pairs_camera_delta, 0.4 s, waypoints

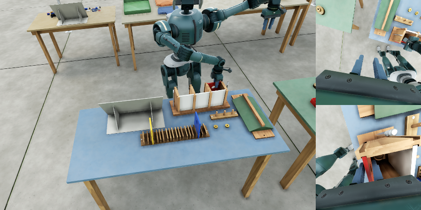R 439 -152 1648, 6 72 70, 15 68 -72, 22. L 729 -519 1448, 6 72 69, -98 16 -8, 30. Base. Camera 1203, -5 -72 -69

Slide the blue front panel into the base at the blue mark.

R: position x=-16 y=-31 z=-62 rotation rx=-0.3 ry=-3.9 rz=-3.8 grip=+4 | L: position x=+0 y=+0 z=+0 rotation rx=-0.3 ry=-0.5 rz=+0.0 | base forward=+0 left=+0 turn_left=+0.0
